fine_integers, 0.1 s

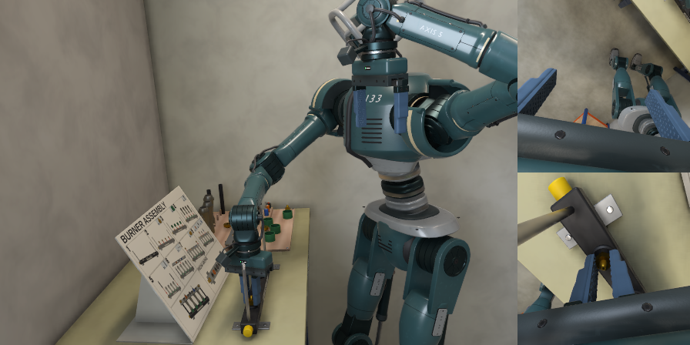R 495 59 44, 2 3 -100, 65 -76 -2, 16. L 289 308 475, 1 0 -100, 0 -100 0, 110. Base. Camera 842 1045 615, -36 -90 -24, -92 39 -8
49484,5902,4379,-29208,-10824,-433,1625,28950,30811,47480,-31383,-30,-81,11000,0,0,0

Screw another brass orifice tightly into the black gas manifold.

49475,5879,4377,-29717,-9060,-467,0,28973,30786,47493,-31383,-29,-81,11000,0,-1,0
